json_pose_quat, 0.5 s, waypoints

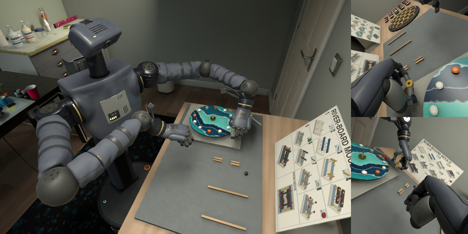R 432 111 132, 15 26 -95, 68 67 29, 0, tips 21 44 80, 17 47 124, 6 44 74, -10 40 66, -22 39 60. L 530 323 78, -8 -4 -100, -44 90 0, 6, tips 18 -32 106, 18 -60 108, 6 -45 63, -10 -43 56, -22 -42 51. Base. Camera 816 -305 742, -56 53 -64, 72 69 -5
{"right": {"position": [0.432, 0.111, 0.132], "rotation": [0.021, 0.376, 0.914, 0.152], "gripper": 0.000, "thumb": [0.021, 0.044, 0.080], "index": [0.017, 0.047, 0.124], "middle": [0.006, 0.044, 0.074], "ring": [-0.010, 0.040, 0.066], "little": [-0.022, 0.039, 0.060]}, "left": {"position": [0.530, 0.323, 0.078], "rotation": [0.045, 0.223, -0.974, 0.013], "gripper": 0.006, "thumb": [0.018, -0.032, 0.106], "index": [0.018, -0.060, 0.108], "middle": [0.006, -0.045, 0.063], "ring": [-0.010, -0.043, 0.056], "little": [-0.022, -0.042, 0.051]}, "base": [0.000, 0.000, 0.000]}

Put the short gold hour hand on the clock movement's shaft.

{"right": {"thumb": [0.021, 0.045, 0.080], "index": [0.017, 0.047, 0.125], "middle": [0.006, 0.043, 0.074]}, "left": {"position": [0.454, 0.351, 0.086], "rotation": [0.051, -0.067, -0.996, -0.001], "gripper": 0.000, "thumb": [0.017, -0.035, 0.104], "index": [0.019, -0.053, 0.105], "ring": [-0.011, -0.044, 0.056]}}
